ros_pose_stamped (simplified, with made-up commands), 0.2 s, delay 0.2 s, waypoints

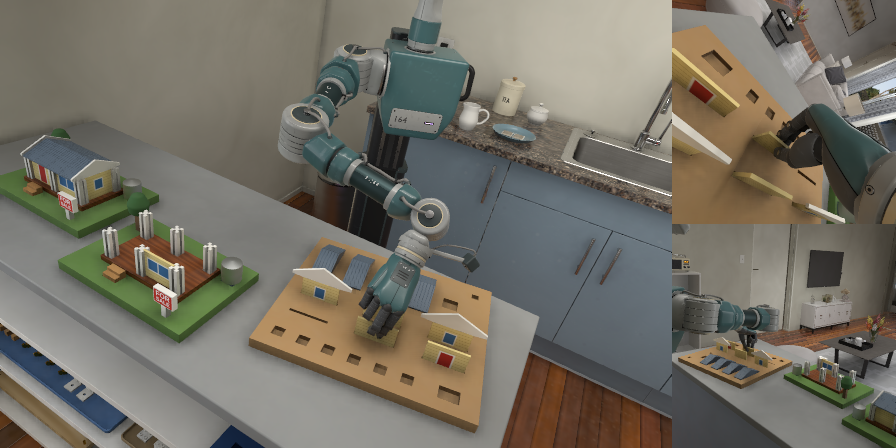R 667 -85 917, -5 -24 -97, 94 -33 4, 2, tips 15 37 125, 25 54 127, 6 54 126, -10 40 66, -21 39 59. Base. Camera 1323 -265 1538, -85 9 -53, 1 99 15
pose: {position: {x: 0.6673, y: -0.0849, z: 0.9166}, orientation: {x: 0.811, y: 0.572, z: -0.089, w: 0.087}}
gripper: {position: 0.0018}
thumb: {thumb_x: 0.0151, thumb_y: 0.0372, thumb_z: 0.1254}
index: {index_x: 0.0246, index_y: 0.0537, index_z: 0.1266}
middle: {middle_x: 0.0063, middle_y: 0.0541, middle_z: 0.1264}
ring: {ring_x: -0.0102, ring_y: 0.0403, ring_z: 0.0660}
little: {little_x: -0.0213, little_y: 0.0392, little_z: 0.0594}
base: {forward: 0.0000, left: 0.0000, turn_left: 0.000}

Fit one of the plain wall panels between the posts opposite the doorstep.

pose: {position: {x: 0.6676, y: -0.0840, z: 0.9254}, orientation: {x: 0.811, y: 0.572, z: -0.087, w: 0.086}}
gripper: {position: 0.0005}
thumb: {thumb_x: 0.0152, thumb_y: 0.0430, thumb_z: 0.1238}
index: {index_x: 0.0233, index_y: 0.0519, index_z: 0.1247}
middle: {middle_x: 0.0062, middle_y: 0.0532, middle_z: 0.1243}
ring: {ring_x: -0.0102, ring_y: 0.0403, ring_z: 0.0628}
little: {little_x: -0.0214, little_y: 0.0392, little_z: 0.0574}
base: {forward: 0.0002, left: 0.0003, turn_left: 0.000}
